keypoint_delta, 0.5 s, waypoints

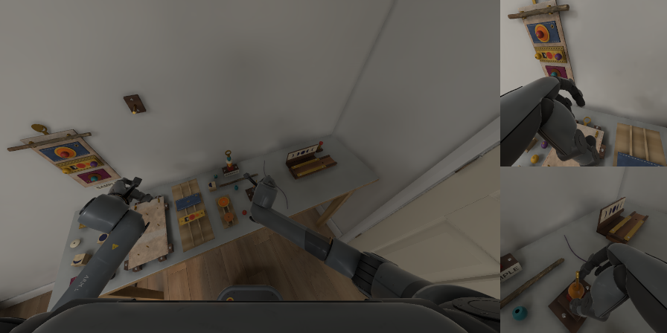R 38 664 433, -41 86 29, 71 10 69, 21, tips 17 20 124, 26 70 125, 6 44 65, -13 42 58. L -391 522 319, 18 87 45, 88 7 -48, 32, tips 17 -12 113, 27 -78 110, 6 -44 75, -13 -40 67. Base. Head 0 50. Camera 729, 0 77 64, 100 0 0

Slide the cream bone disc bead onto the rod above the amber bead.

R572438465502499517512495522t500497500i500505500m500499509r500498508 L395498471466517471493521451t501491494i500507498m500500498r500500498 E501499
